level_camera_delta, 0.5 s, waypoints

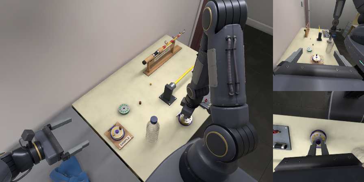R 235 825 420, 1 100 0, -57 0 -83, 15. L -228 605 246, 70 35 62, 67 -2 -74, 110. Base. Camera 882, -2 82 57, 100 2 0

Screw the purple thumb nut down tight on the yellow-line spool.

R500507501500500500492 L500500500500500500500 B500500500
